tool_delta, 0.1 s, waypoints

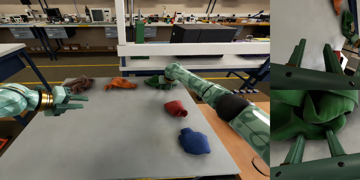R 208 453 563, 4 91 42, 100 0 -9, 43. L -232 336 313, 53 64 55, 62 -74 26, 36. Base. Head -3 40. Camera 1272, 0 64 76, 100 0 0

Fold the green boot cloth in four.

R500500505500499500497 L500500501500500500500 B500500500
